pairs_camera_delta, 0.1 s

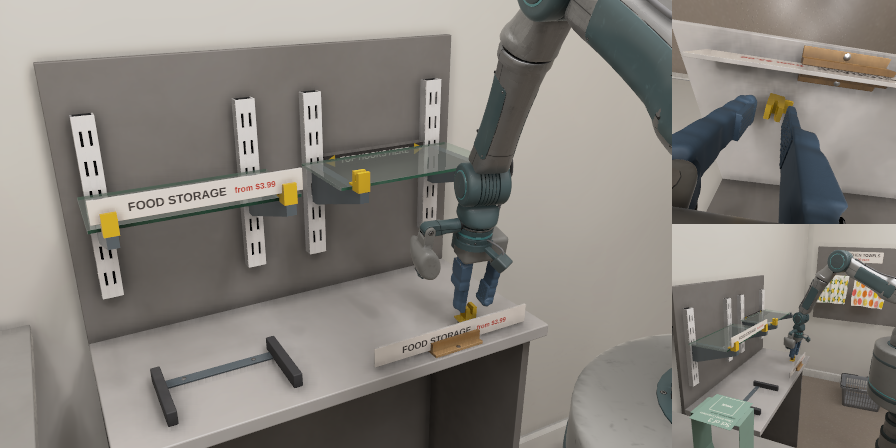R 236 146 1151, -3 86 51, -96 13 -26, 35. Base. Camera 602, -2 -93 -36

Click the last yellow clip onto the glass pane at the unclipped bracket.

position x=+1 y=+11 z=+8 rotation rx=+0.1 ry=+0.0 rz=+0.0
